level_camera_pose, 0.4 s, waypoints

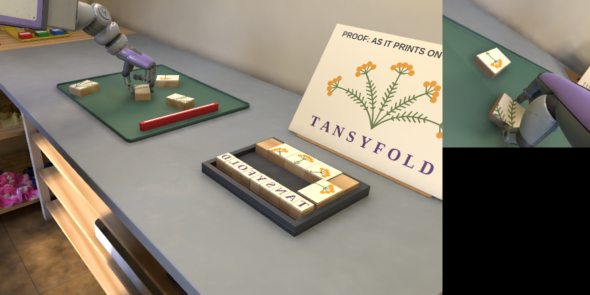R -220 416 1167, 0 100 0, 98 0 20, 19, tips 15 18 122, 15 72 123, 7 33 78, -8 29 71, -16 30 61. Base. Camera 443, 1 46 89, 100 -2 0
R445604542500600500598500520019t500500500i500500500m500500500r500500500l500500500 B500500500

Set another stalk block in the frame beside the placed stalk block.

R445603542500600500598500520004t500513498i501488498m500499495r500499495l500501496
